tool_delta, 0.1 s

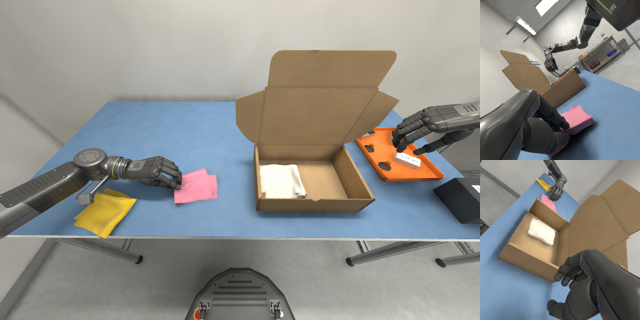R 444 303 289, -9 99 8, -97 -10 22, 30, tips 15 24 125, 21 69 125, 4 69 125, -12 70 122, -28 72 109. L -201 437 258, 63 78 -1, -78 63 1, 0, tips 15 -39 125, 21 -52 126, 4 -51 125, -13 -52 121, -28 -54 109. Base. Head 0 41. Camera 1265, 0 77 64, 100 0 0

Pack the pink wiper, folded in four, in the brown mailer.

R500500500500500500501t500500500i500499500m500500500r500500500l500500500 L500506495500500500509t500506499i499491498m500490500r501492500l500494500 B500500500
